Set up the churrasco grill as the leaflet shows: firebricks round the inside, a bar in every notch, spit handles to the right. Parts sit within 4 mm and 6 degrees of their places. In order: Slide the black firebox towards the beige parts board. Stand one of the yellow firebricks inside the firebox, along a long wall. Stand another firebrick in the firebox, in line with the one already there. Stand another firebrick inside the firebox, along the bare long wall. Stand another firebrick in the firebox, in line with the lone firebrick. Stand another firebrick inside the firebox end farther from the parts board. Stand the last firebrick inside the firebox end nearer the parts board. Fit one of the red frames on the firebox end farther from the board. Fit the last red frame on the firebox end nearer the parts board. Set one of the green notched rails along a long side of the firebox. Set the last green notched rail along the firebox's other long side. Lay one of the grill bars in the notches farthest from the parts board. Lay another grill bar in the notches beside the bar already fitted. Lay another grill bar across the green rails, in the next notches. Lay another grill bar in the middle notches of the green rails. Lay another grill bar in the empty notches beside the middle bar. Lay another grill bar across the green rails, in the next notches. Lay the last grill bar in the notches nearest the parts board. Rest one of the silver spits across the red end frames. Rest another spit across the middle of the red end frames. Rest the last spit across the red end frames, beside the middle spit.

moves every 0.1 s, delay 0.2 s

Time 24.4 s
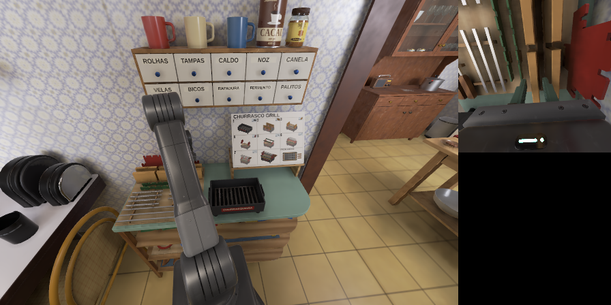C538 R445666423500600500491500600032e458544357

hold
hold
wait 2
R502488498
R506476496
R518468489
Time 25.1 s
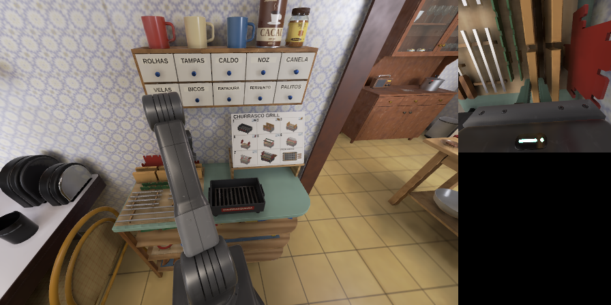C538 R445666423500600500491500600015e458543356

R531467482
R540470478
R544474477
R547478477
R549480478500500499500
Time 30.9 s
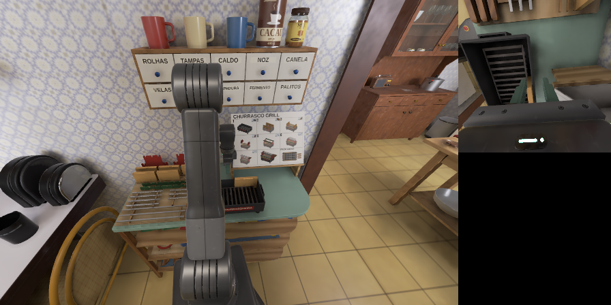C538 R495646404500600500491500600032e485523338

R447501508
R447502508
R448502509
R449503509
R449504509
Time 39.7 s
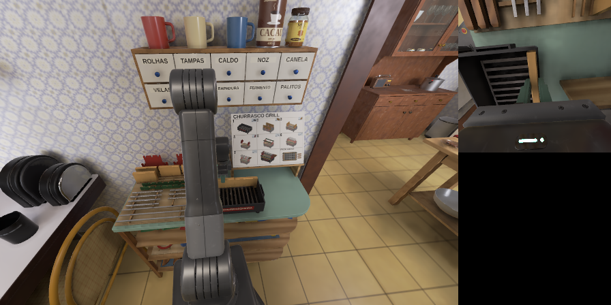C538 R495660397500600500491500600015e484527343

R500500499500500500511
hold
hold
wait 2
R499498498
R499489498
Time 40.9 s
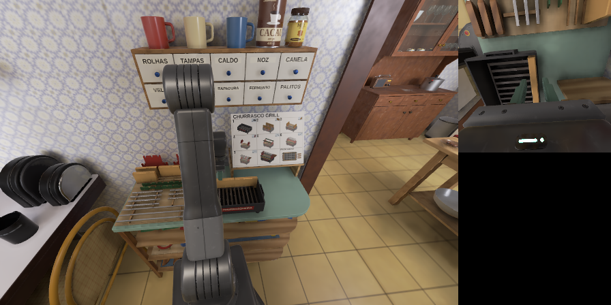C538 R487651398500600500491500600032e481523337

R448492507
R447496507
R447498508
R447499509
R447500508
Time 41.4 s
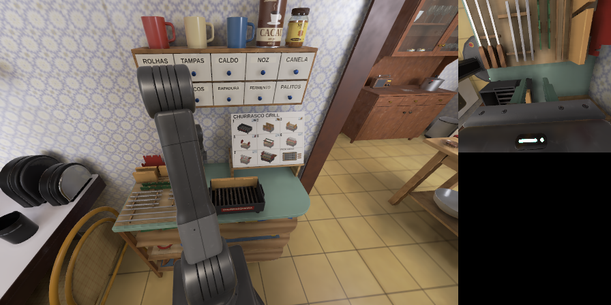C538 R456647403501600500491500600032e469525336

R447501508
R448502508
R448503508
R448504508
R448505509
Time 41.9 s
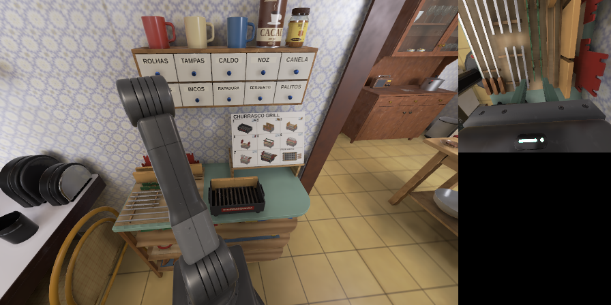C538 R429648408501600500491500600032e455531340

R448505509
R448506508
R448507508
R449507509
R450508509
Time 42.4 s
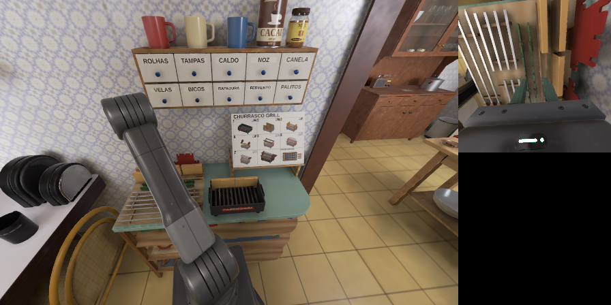C538 R400651413501600500491500600032e439544344

R453510507
R464511505
R477509504
R489505502
hold
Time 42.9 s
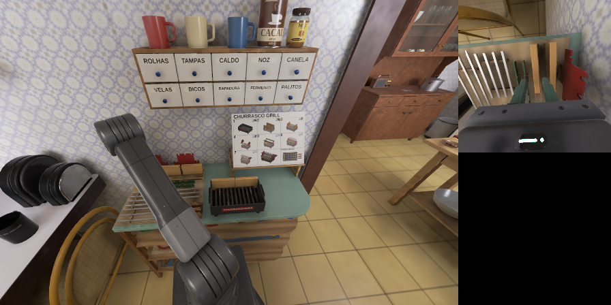C538 R377657416501600500491500600032e426559348

hold
hold
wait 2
R502498500
hold
R502499499
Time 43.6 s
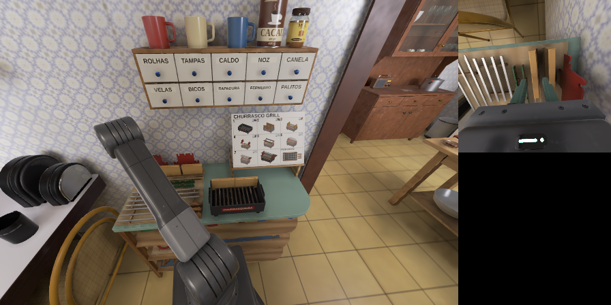C538 R377658417500600500491500600032e425559348

hold
hold
R501510500500499500500
R501520500
R501521499
R501514499
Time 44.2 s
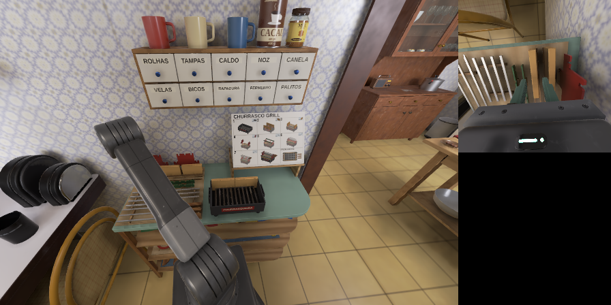C538 R377661417500600500490500600032e424562349

R501507499
hold
hold
R501499499501500500468
hold
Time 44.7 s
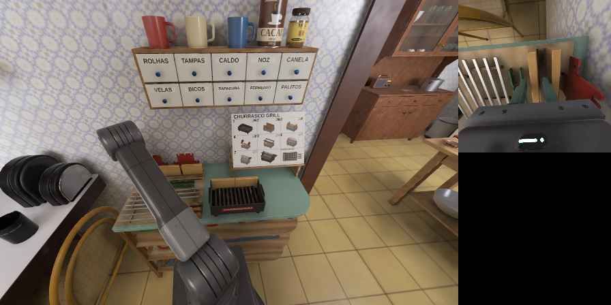C538 R377667417500600500490500600032e423563350

R501498499500500500500
hold
R501499500
hold
hold
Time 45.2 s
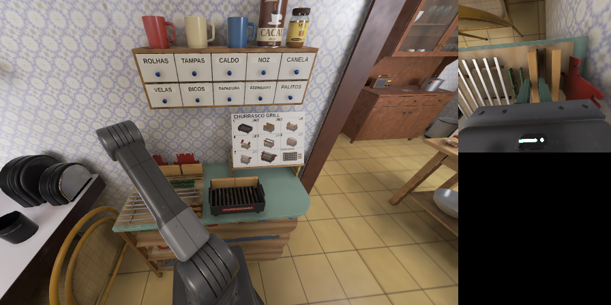C538 R377666417501600500490500600015e423563350

hold
R502488499
R506477498
R518469494
R531468489
R540471486
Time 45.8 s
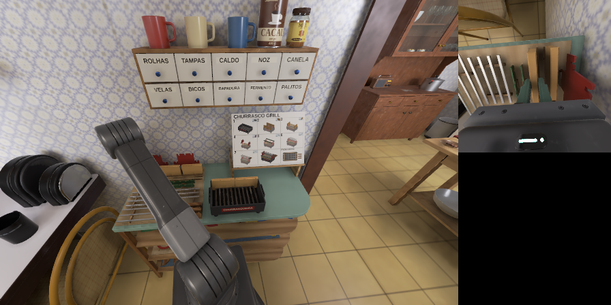C538 R382657415500600500491500600015e427557347

R545476484
R547481483
R548483483
R549485483
R549487483
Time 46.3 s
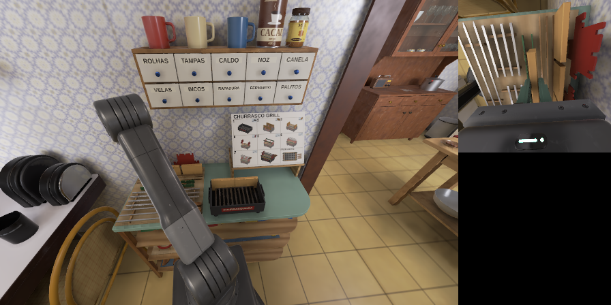C538 R404647407500600500490500600015e443538339

R549488482
R549488482
R550489482
R550491483
R550492483
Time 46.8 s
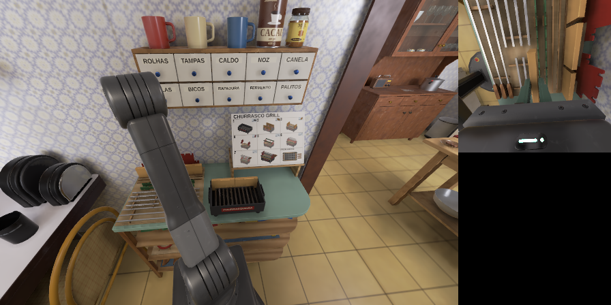C538 R431641398500600500490500600015e459525331

R550492482
R549492482
R549493482
R550494482
R550494483
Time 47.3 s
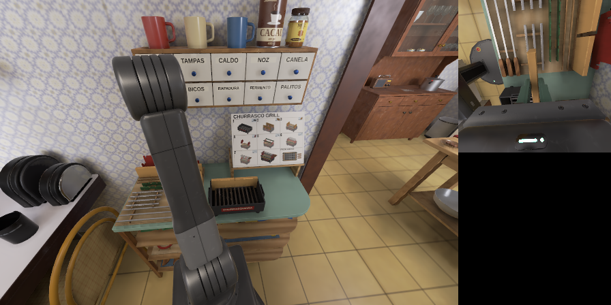C538 R458638389500600500490500600015e473517321

R549495483
R549496482
R550497482
R550498483
R550499483
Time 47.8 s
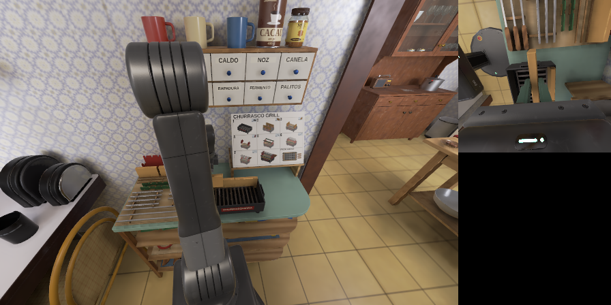C538 R486636380500600500490500600015e484513313

R550499483500501500500
R549501483
R549502483
R549504484
R546506485
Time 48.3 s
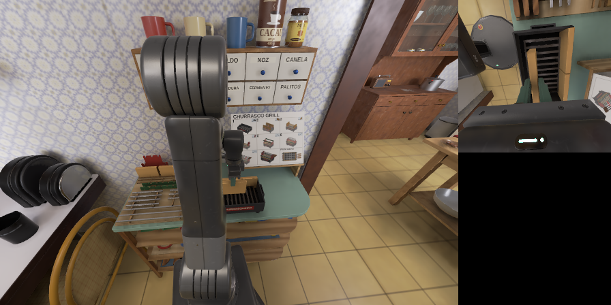C538 R513637370499600500491500600015e492512309

R535508488
R523507492
R511504497
hold
R500499500
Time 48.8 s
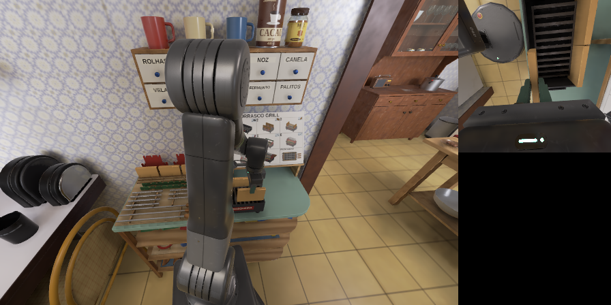C538 R529641365499600500491500600015e498513312

hold
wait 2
R498499500
R497499500
hold
hold
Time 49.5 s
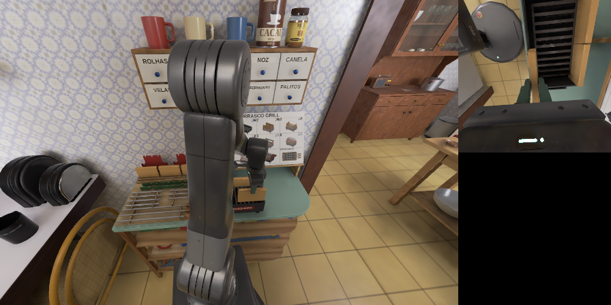C538 R529641365500600500491500600015e498513312

hold
R500503499
R500508498
R500511498
R500512498
R501516499
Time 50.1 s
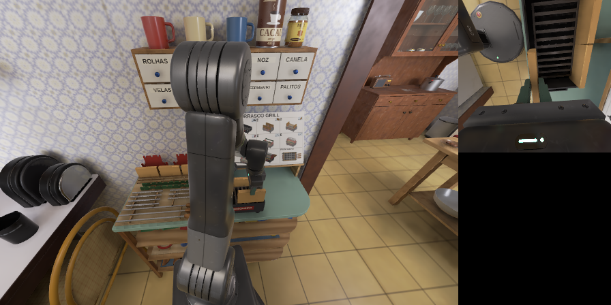C538 R529645365500600500491500600015e499514315

R501519498
R501518498
R500515499
R500515500
R500515500
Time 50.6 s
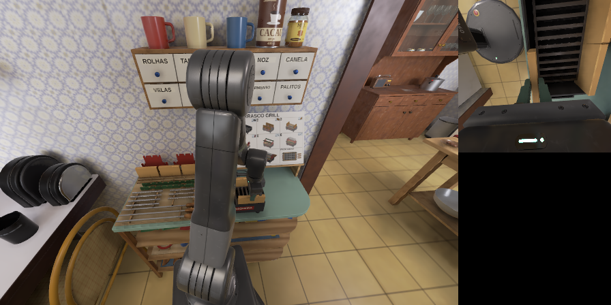C538 R530654364500600500491500600015e502517324

R500511499
R500506499
R500502499500500499500
hold
hold
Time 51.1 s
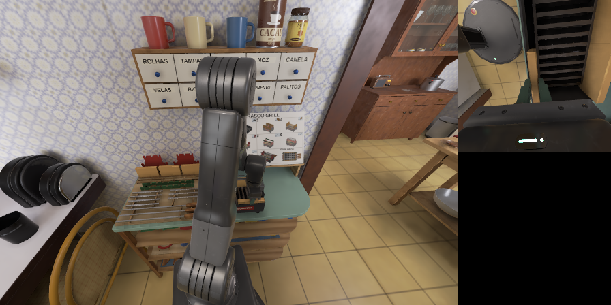C538 R530660364500600500491500600015e503520330

R500499499
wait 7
R500499499500500500515
R500500499500500500511
hold
hold
hold
R499492500
R498482500500500500506
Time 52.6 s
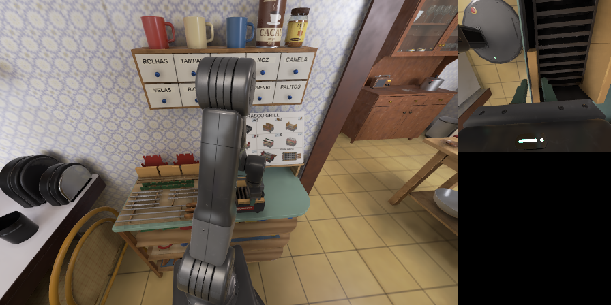C538 R530660364500600500491500600026e503520330

R490476506
R478474516
R468478525
R461485531
R458491534
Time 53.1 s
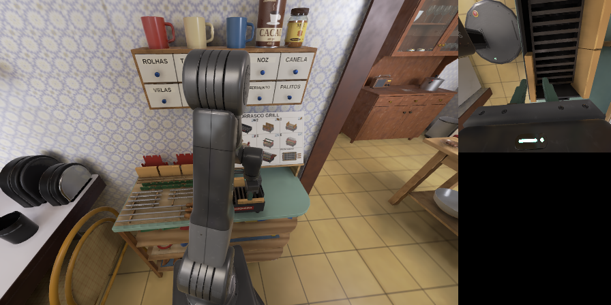C538 R521648371501600500491500600032e496516322

R457496534
R457499534
R457500535
R457501535
R457503534
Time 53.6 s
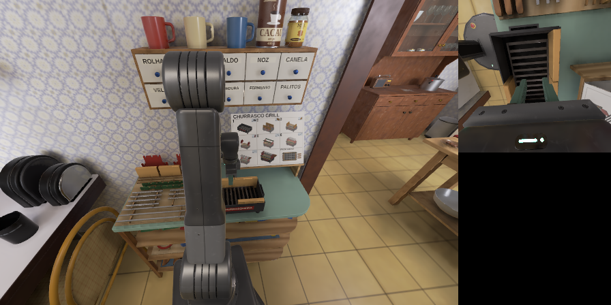C538 R500646388501600500491500600032e486519329

R457505534
R458506534
R458506534
R458506533
R458507533
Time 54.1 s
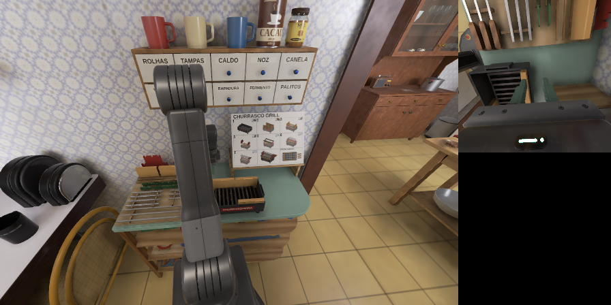C538 R477648407501600500491500600032e475527342

R458508533
R459510533
R459511532
R466512527
R477511519
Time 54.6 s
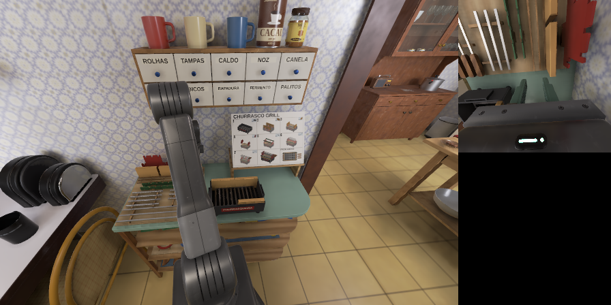C538 R453653426501600500491501600032e462540355

R488507510
R496503503
hold
hold
hold
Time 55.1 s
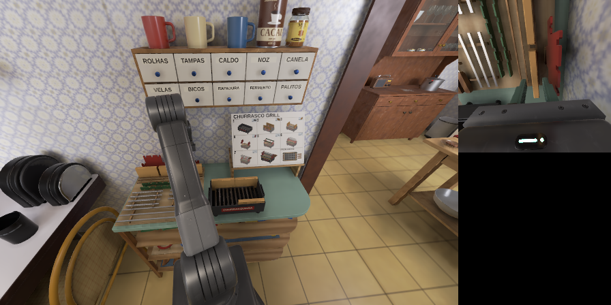C538 R444658433501600500491500600032e458545359

R500499499
hold
R501498499
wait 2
R501501499
R501511499
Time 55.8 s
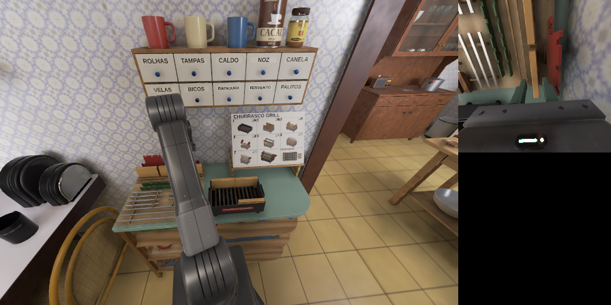C538 R444657433500600500491500600032e459545359

R501520499
R501521499
R501515499
R501507499
R500501500
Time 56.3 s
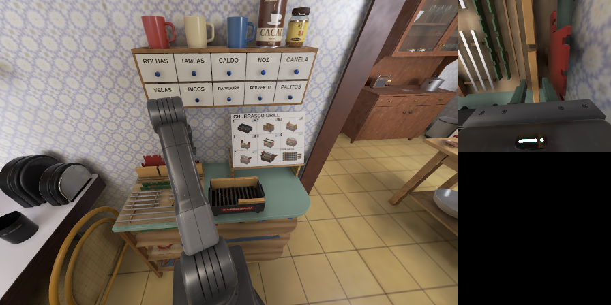C538 R444665433500600500491500600032e457549362

hold
R500499499500500501468
hold
hold
hold
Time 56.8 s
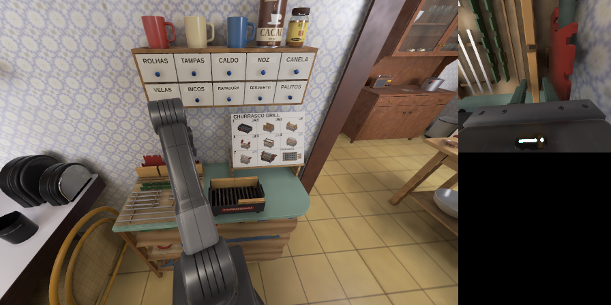C538 R444667433500600500491500600032e457550362

hold
hold
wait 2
R502488498
R504477495
R511467486
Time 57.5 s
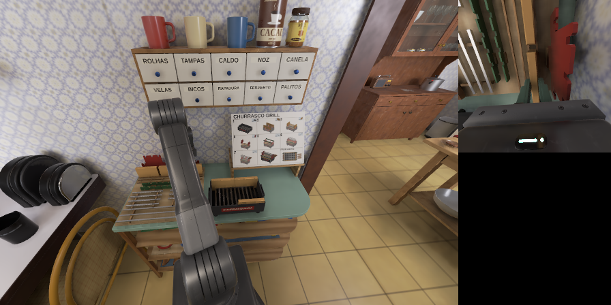C538 R445664433500600500491500600015e458548361

R518463476
R524464469
R527469466
R528473464
R529476462
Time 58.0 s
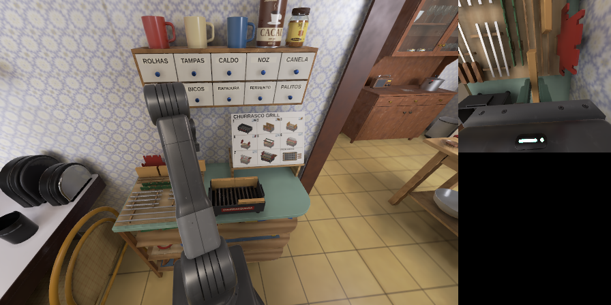C538 R456646418499600500491500600015e466532347

R530478460
R530480459
R530483459
R530486459
R531488458
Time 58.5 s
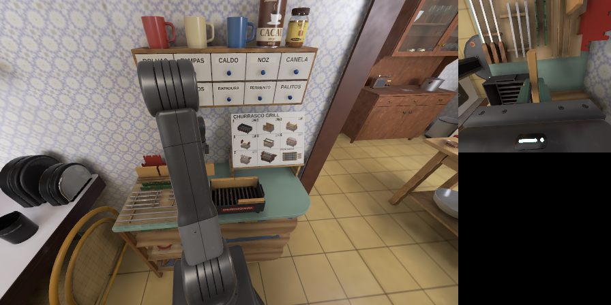C538 R472636397499600500491500600015e477519327

R532491457
R532494457
R531497457
R530502457
R528506460500500499500
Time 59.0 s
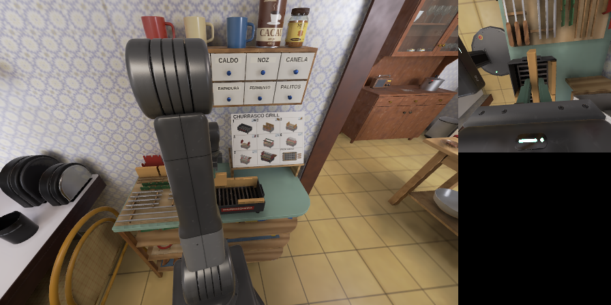C538 R488633376499600500491500600015e486512307

R522509470
R514509481
R506506491
hold
hold
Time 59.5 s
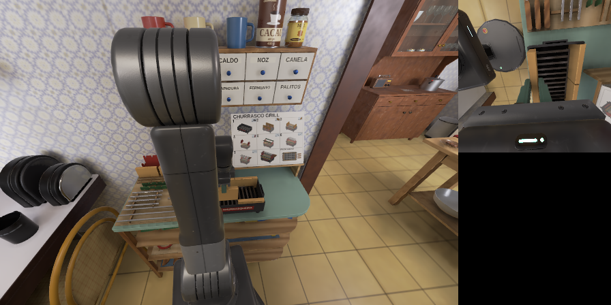C538 R498637362500600500491500600015e489510300

hold
hold
hold
R500500500
hold
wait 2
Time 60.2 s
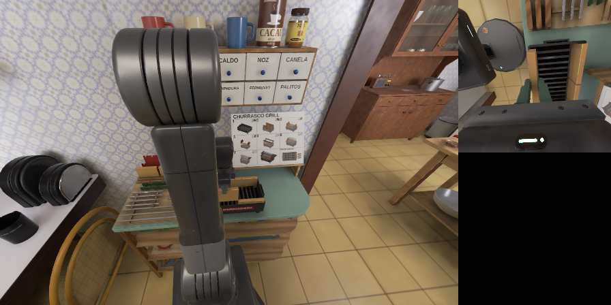C538 R498638362500600500491500600015e489510301

R499503500
R498509499
R499513499
R500515500
R500519499
R500522498
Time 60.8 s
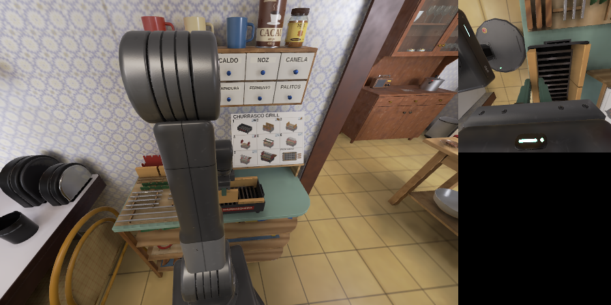C538 R498643362500600500491500600015e488511307

R500521498
R500520498
R500519499
R500518499
R500513500
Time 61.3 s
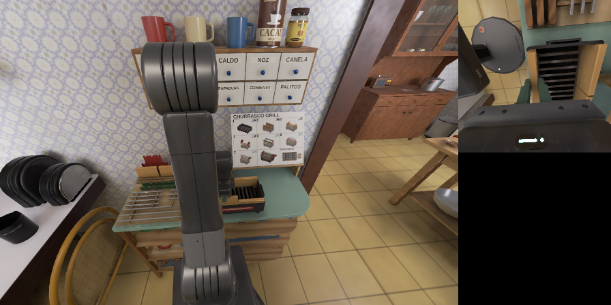C538 R498655362500600500491500600015e486515320

R500508500
hold
R500500499500500500500
hold
hold
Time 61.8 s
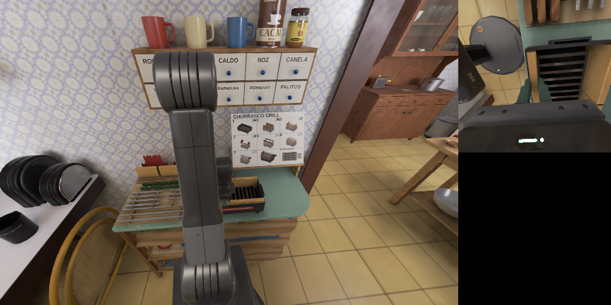C538 R498660362500600500491500600015e486517325

R500499499
hold
hold
R500499500
R500499499
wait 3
R500500500500500500514
R500500500500500500511
hold
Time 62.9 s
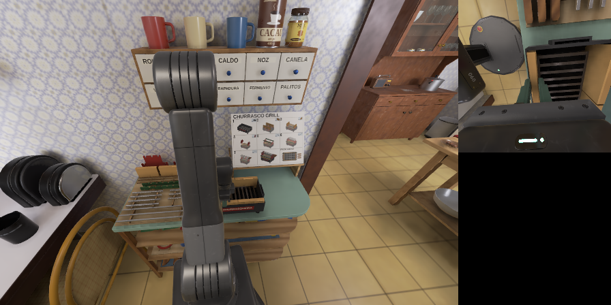C538 R498660362500600500491500600015e486517325

hold
R499497499
R499488499
R496480502500500500506
R488476508
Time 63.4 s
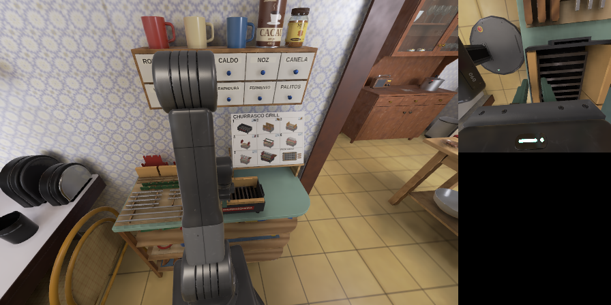C538 R498657362500600500491500600026e486516323

R478476516
R468481524
R462487529
R460492531
R460495531
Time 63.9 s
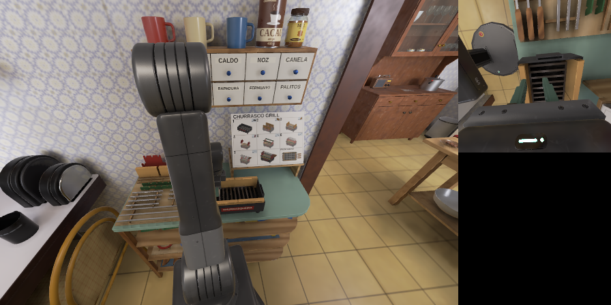C538 R482646374501600500491500600032e482514317

R461498531
R461500531
R460501532
R460502531
R460503531
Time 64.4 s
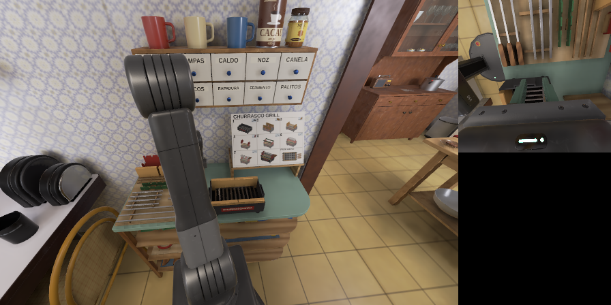C538 R462646390501600499491501600032e472520327

R461504531
R461504531
R461505530
R461506530
R461507530
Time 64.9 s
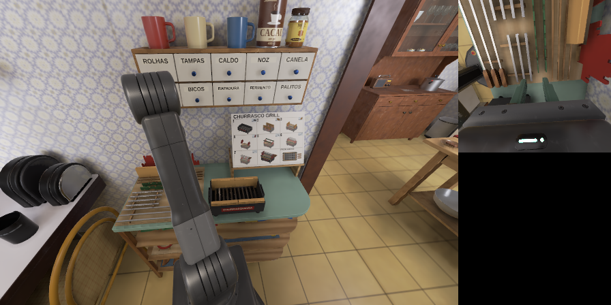C538 R438649409501600499491501600032e459530340

R461507530
R461508530
R463510529501499501500
R466512527
R474511520
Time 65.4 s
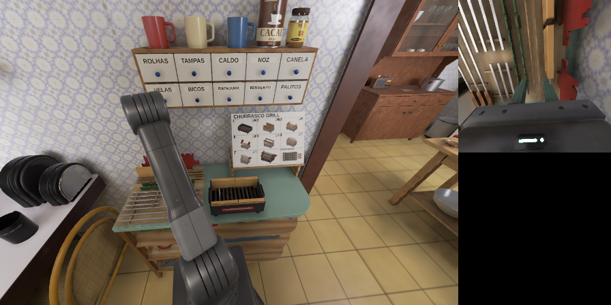C538 R418653424500600499491501600032e447545351

R484509512
R494504505
R499501501
R501499499
hold
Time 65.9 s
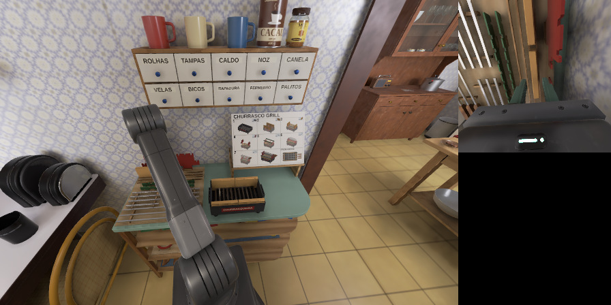C538 R410658430500600500490500600032e441553356

hold
hold
R502499499
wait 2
R501500499
R501509499
R501519500500501500500
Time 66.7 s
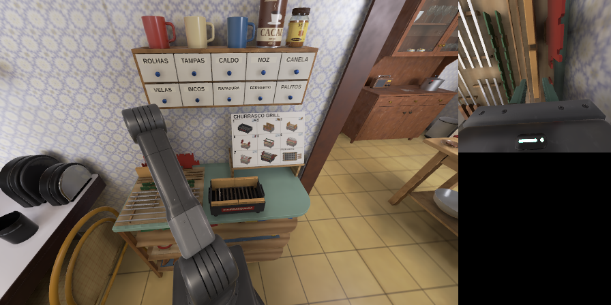C538 R410658430500600500490500600032e442553356

R501521500
R501515500
R501507499
hold
hold
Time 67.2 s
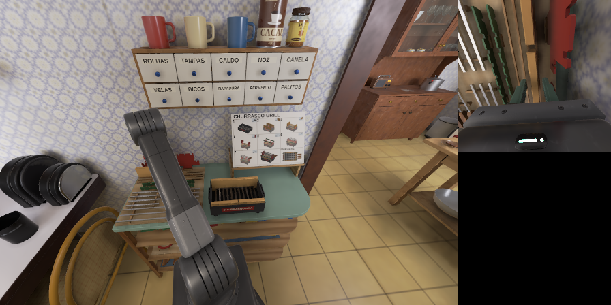C538 R410666430500600500491500600032e440557358

R501499499500500500468
hold
hold
hold
hold
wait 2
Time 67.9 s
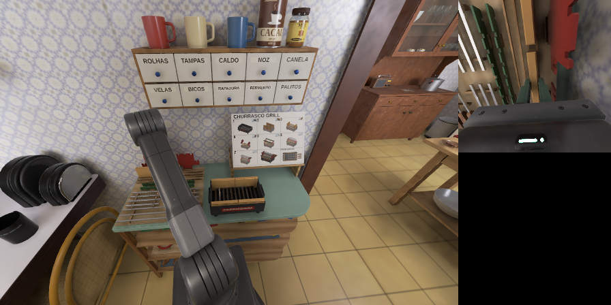C538 R410667430500600500491500600016e440557358

hold
R502487499500499500500
R506476497500498500500
R517468491501494500500
R529466485501490500500
R538468480500487500500
R543473478499485500500
